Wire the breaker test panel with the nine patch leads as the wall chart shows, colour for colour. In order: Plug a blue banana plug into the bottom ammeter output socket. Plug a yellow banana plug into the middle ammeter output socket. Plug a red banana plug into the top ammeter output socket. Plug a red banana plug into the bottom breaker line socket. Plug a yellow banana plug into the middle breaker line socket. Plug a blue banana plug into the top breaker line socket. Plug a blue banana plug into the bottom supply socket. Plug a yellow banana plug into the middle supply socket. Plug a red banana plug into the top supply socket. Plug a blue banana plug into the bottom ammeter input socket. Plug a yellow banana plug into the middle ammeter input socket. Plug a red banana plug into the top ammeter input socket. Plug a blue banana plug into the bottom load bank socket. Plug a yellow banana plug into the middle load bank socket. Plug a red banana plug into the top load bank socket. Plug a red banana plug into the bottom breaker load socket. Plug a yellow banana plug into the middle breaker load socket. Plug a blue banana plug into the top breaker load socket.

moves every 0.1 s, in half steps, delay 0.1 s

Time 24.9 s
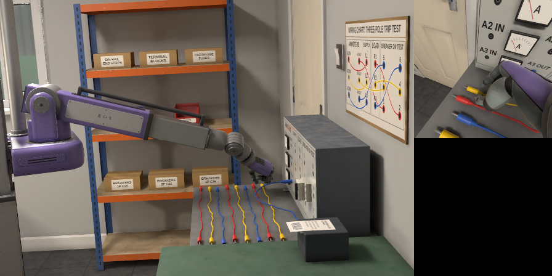C511 R547639771495587550600504503005t515530622i515565623m506537587r491531578l482533570e498589739

R506524513t500503500i500498500m500499499
R499520504t501507498i501493499m500498496r500499496l501499498
R496512499t500501500i500499500m500499500r500500499l501500501
Rm500501501r500500501
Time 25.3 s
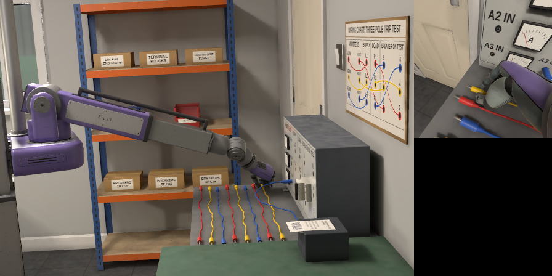C511 R548644773495586550600504503000t516535621i516561622m506535585r491531577l482532569e499593741

Rt499497501m500501502
Rt499498501i500498500
Rt499502501i501496499
Rt499503501i501495499r500500499
